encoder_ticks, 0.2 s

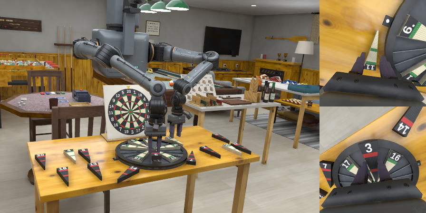R joints 92 -1 -126 59 -58 18 -8, 580 -39 75, 2 0 -100, -29 -96 -1, 31. L joints 89 42 -121 117 -61 -14 -9, 367 210 52, 0 0 -100, 16 -99 0, 42. Torso joints 773. Base. Camera 1705 -656 586, -85 48 -23, 47 88 7
3090,2036,611,2718,1389,2256,1957,31,3063,2523,666,3380,1351,1884,1943,42,773,0,0,2048

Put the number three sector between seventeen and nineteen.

3090,1970,600,2659,1381,2291,1828,27,3075,2526,672,3390,1340,1892,1953,42,765,0,0,2048
